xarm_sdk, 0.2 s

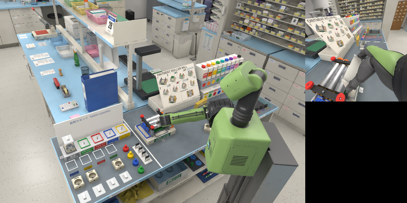R 296 -552 192, 36 -51 -78, -80 -60 2, 96, tips 15 -11 123, 20 101 125, 4 101 125, -12 93 122. Base. Camera 369 644 1209, 1 -81 -58, -100 -5 5
arm.set_servo_cartesian([295.8, -552.4, 192.3, 178.6, -38.6, -52.0])
arm.set_gripper_position(850)
arm.move_thumb(15.1, -10.9, 123.4)
arm.move_index(20.4, 100.8, 124.6)
arm.move_middle(3.9, 100.6, 125.3)
arm.move_ring(-12.1, 92.8, 121.6)
base.move(0.0, 0.0, 0.0)

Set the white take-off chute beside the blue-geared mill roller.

arm.set_servo_cartesian([296.1, -551.4, 167.1, 178.5, -38.6, -51.9])
arm.set_gripper_position(727)
arm.move_thumb(16.1, 13.4, 127.9)
arm.move_index(20.8, 87.3, 126.8)
arm.move_middle(4.1, 90.2, 125.9)
arm.move_ring(-12.2, 92.6, 121.6)
